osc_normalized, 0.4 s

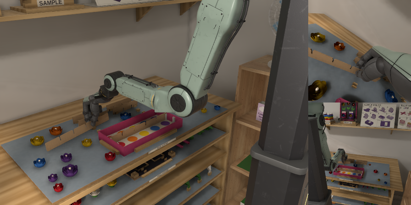R 682 7 905, 8 8 -99, 99 -12 7, 0, tips 19 49 148, 30 65 150, 8 69 148, -13 48 73. Base. Camera -256 697 1506, 59 -70 -41, -77 -64 0

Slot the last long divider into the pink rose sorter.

[-0.004, 0.001, 0.235, 0.000, 0.000, 0.000, 1.00, -0.001, 0.006, 0.000, -0.001, -0.008, -0.005, 0.002, -0.007, -0.004, 0.000, 0.009, -0.022, 0.000, 0.000, 0.000]
